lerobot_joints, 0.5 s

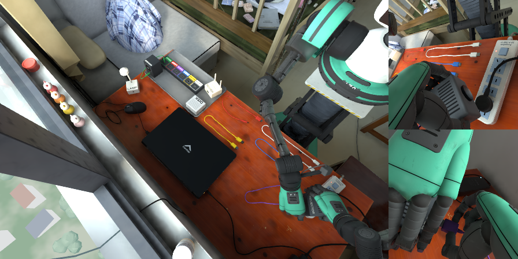R joints 68 4 -52 70 60 -67 9, 572 131 101, -22 24 -95, 73 69 1, 7, tips 19 31 107, 19 61 109, 7 45 63, -11 43 56, -22 42 51. L joints 96 39 -90 68 123 -98 -107, 520 185 121, 2 0 -100, 74 67 1, 69, tips 16 -6 125, 21 -90 125, 4 -90 125, -13 -90 122, -28 -94 108. Torso joints 211. Base. Camera 843 -87 878, -27 -31 -91, -70 71 -3
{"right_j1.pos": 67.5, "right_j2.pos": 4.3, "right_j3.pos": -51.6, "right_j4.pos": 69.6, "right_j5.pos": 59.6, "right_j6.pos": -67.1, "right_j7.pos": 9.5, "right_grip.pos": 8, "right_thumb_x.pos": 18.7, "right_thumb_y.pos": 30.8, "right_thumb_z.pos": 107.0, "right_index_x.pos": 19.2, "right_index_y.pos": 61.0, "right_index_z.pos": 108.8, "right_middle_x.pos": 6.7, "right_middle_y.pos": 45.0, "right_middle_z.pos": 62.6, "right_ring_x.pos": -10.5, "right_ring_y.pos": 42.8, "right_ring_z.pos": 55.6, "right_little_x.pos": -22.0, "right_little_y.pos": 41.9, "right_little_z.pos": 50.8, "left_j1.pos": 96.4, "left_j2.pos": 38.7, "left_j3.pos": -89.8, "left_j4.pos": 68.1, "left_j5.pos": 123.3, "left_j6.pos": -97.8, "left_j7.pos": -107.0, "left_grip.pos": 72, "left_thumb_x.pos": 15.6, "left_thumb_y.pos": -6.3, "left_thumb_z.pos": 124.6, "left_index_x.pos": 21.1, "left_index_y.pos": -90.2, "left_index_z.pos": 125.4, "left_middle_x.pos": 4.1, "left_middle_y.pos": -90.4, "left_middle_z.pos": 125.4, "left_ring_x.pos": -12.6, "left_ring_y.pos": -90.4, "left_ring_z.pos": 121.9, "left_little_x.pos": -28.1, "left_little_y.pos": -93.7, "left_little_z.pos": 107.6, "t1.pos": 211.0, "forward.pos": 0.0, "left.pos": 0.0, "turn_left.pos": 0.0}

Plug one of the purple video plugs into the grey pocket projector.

{"right_j1.pos": 67.9, "right_j2.pos": 3.9, "right_j3.pos": -51.8, "right_j4.pos": 69.3, "right_j5.pos": 59.6, "right_j6.pos": -68.0, "right_j7.pos": 10.0, "right_grip.pos": 0, "right_thumb_x.pos": 18.8, "right_thumb_y.pos": 39.7, "right_thumb_z.pos": 102.2, "right_index_x.pos": 20.3, "right_index_y.pos": 51.0, "right_index_z.pos": 103.7, "right_middle_x.pos": 6.7, "right_middle_y.pos": 45.0, "right_middle_z.pos": 62.7, "right_ring_x.pos": -10.7, "right_ring_y.pos": 43.0, "right_ring_z.pos": 55.3, "right_little_x.pos": -21.6, "right_little_y.pos": 41.3, "right_little_z.pos": 50.8, "left_j1.pos": 96.4, "left_j2.pos": 38.8, "left_j3.pos": -89.8, "left_j4.pos": 68.2, "left_j5.pos": 123.3, "left_j6.pos": -97.9, "left_j7.pos": -107.0, "left_grip.pos": 57, "left_thumb_x.pos": 18.0, "left_thumb_y.pos": -66.2, "left_thumb_z.pos": 103.6, "left_index_x.pos": 20.4, "left_index_y.pos": -54.2, "left_index_z.pos": 120.3, "left_middle_x.pos": 4.4, "left_middle_y.pos": -71.0, "left_middle_z.pos": 122.3, "left_ring_x.pos": -12.0, "left_ring_y.pos": -80.9, "left_ring_z.pos": 121.6, "left_little_x.pos": -28.5, "left_little_y.pos": -94.1, "left_little_z.pos": 107.4, "t1.pos": 211.1, "forward.pos": 0.0, "left.pos": 0.0, "turn_left.pos": 0.0}
